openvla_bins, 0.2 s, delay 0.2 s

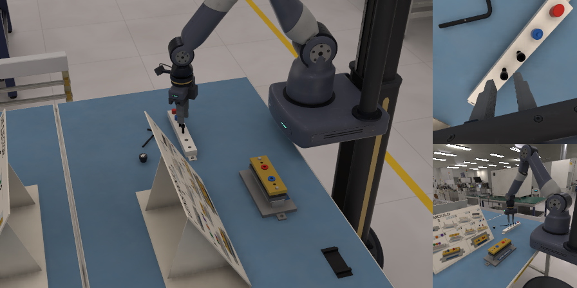R -103 -84 1886, -1 82 58, 30 -55 78, 28. Base. Camera 1910, 1 -81 -58

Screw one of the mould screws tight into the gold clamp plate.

129 132 130 128 128 128 64 128 128 128
